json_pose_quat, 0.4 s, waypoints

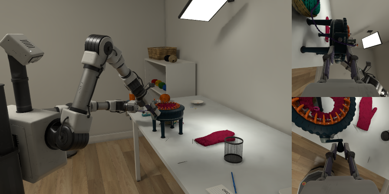R 573 -358 169, 46 -34 -82, -24 -94 25, 21. L 732 -225 139, 10 -100 0, 0 0 100, 34. Camera -601 -991 582, 84 49 -24, 50 -87 -4
{"right": {"position": [0.573, -0.358, 0.169], "rotation": [0.156, 0.950, -0.086, 0.257], "gripper": 0.021}, "left": {"position": [0.732, -0.225, 0.139], "rotation": [0.708, 0.705, 0.033, 0.036], "gripper": 0.034}}

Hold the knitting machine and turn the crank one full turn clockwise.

{"right": {"position": [0.570, -0.369, 0.119], "rotation": [0.158, 0.950, -0.086, 0.253], "gripper": 0.016}, "left": {"position": [0.734, -0.225, 0.140], "rotation": [0.707, 0.706, 0.034, 0.037], "gripper": 0.020}}
